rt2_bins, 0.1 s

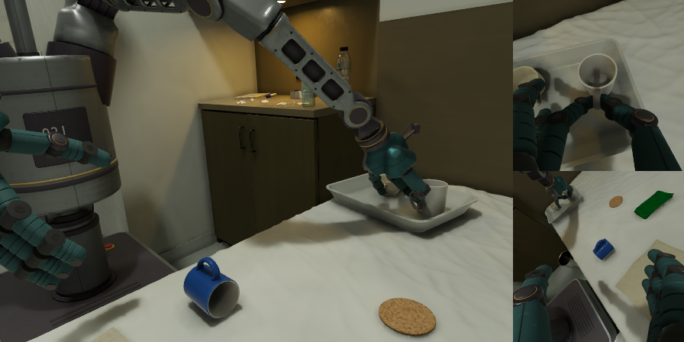R 603 -85 759, 18 72 -67, 72 -56 -41, 202, tips 0 -119 232, 37 116 235, 0 116 235, -37 116 235. L 764 765 552, 23 57 -79, 91 -42 -4, 0, tips 0 10 230, 37 -124 232, 0 -6 232, -37 -124 232. Camera 1203 -207 952, -73 62 -29, 66 75 -7

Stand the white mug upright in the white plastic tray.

0 128 128 128 128 128 128 0 128 128 128 128 128 128 128 128 128 128 128 128 127 127 126 130 130 128 255 128 128 128 128 128 128 128 128 128 128 128 128
